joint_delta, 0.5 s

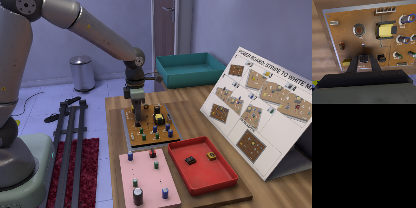R joints -8 19 11 112 -5 49 21, 475 136 48, 0 0 -100, 0 -100 0, 35. Torso joints 341. Base. Camera 381 -693 561, 17 85 -49, 98 -21 -1

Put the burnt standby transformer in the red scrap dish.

R507467502479510553487500 B500500500
